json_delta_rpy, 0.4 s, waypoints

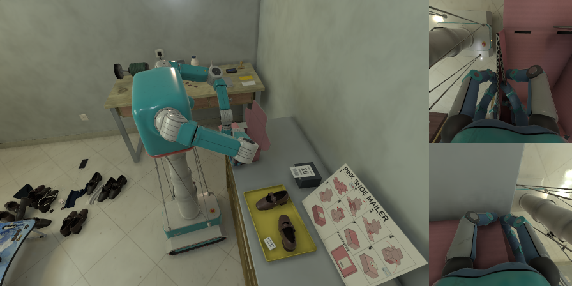R 342 -133 839, -11 -10 -99, -71 71 1, 11, tips 0 -16 122, 6 0 122, 0 8 122, -14 0 121. L 337 13 887, 0 -1 -100, 69 72 0, 15, tips 0 19 118, 9 0 117, 0 -10 117, -8 0 116. Base. Camera 53 -998 1842, 14 73 -67, 97 -25 -6

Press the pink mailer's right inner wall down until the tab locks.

{"right": {"position": {"x": -2.4, "y": -1.0, "z": -14.5}, "rotation": {"roll": -0.6, "pitch": 1.1, "yaw": 0.1}, "grip": 0.10, "thumb": {"thumb_x": 0.0, "thumb_y": -1.5, "thumb_z": 1.0}, "index": {"index_x": -0.7, "index_y": 0.0, "index_z": 0.1}, "middle": {"middle_x": 0.0, "middle_y": -0.5, "middle_z": 0.4}, "ring": {"ring_x": -2.0, "ring_y": 0.0, "ring_z": 1.0}}, "left": {"position": {"x": 1.1, "y": -0.7, "z": 0.7}, "rotation": {"roll": 0.0, "pitch": 0.2, "yaw": -0.4}, "grip": 0.01, "thumb": {"thumb_x": 0.0, "thumb_y": -6.8, "thumb_z": -3.8}, "index": {"index_x": -18.1, "index_y": 0.0, "index_z": -13.3}, "middle": {"middle_x": 0.0, "middle_y": 18.8, "middle_z": -14.2}, "ring": {"ring_x": 18.1, "ring_y": 0.0, "ring_z": -13.3}}, "base": {"forward": 0.1, "left": 0.0, "turn_left": 0.0}}
